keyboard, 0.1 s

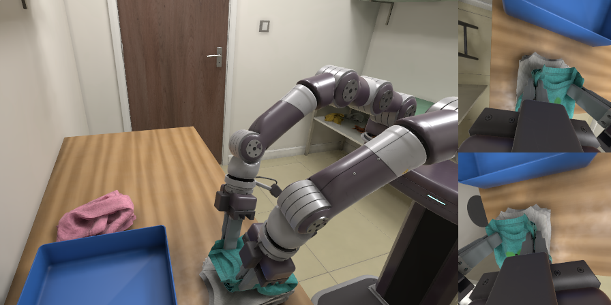R 24 463 462, -12 94 -32, -38 25 89, 8. L 57 464 365, -31 94 15, -32 -25 91, 7. Base. Camera 1326, 2 45 89, 100 -5 0

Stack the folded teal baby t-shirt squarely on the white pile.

R> a1 f4 s1 L> a2 f4 s1
